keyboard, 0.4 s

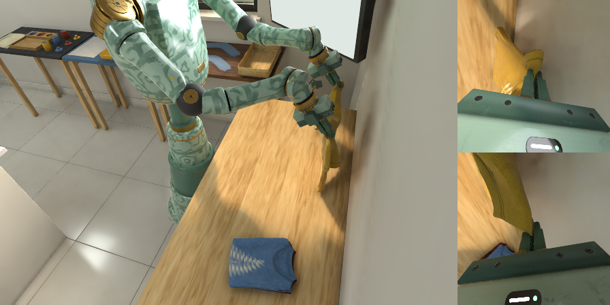R 260 638 690, 56 80 -21, 75 -60 -27, 3. L 354 643 962, 56 81 -20, 76 -59 -27, 5. Base. Camera 1015, -6 71 70, 100 9 0

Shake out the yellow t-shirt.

R> a7 f10 w3 x1 L> a6 f9 w2 x2
